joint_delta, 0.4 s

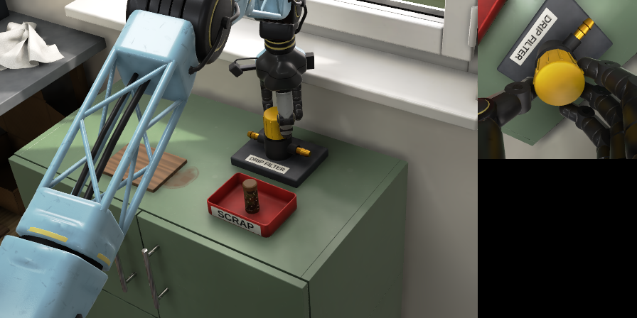R joints -11 61 9 59 -6 57 -21, 927 240 911, 6 5 -100, 78 62 8, 39, tips 0 -32 175, 30 31 178, 0 30 179, -30 14 174. Torso joints 530. Camera -159 -536 1815, 61 51 -60, 58 -81 -9

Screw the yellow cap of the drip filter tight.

R434480390535571481893485t500526490i500482495m500481494r500499500
